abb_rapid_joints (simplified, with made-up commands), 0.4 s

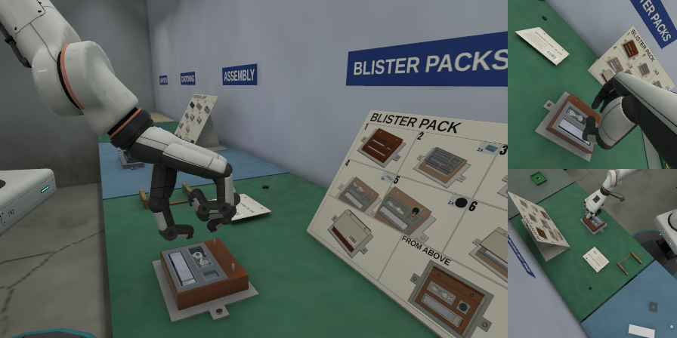R joints 39 22 112 55 37 -120, 588 -281 76, 9 -12 -99, 95 29 6, 9, tips 24 45 155, 25 89 156, 9 62 105, -14 57 94, -31 55 85. Torso joints 485. Camera 589 -762 321, 17 95 -26, 98 -18 0
MoveAbsJ [39.1,22.4,111.7,54.7,36.9,-120.4], v10, fine, tool0;
g_MoveTo 9.5;
Set_thumb [24.4,44.6,154.7];
Set_index [24.8,88.8,156.3];
Set_middle [9.3,61.9,104.8];
Set_ring [-14.2,57.1,93.8];
Set_little [-30.6,55.2,84.8];
Set_torso [485.3];

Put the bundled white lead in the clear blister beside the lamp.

MoveAbsJ [39.0,22.0,111.3,53.1,37.4,-118.9], v20, fine, tool0;
g_MoveTo 10.4;
Set_thumb [24.4,42.1,154.7];
Set_index [24.7,91.2,156.2];
Set_middle [9.3,62.0,105.0];
Set_ring [-14.6,57.3,93.8];
Set_little [-30.2,55.2,84.9];
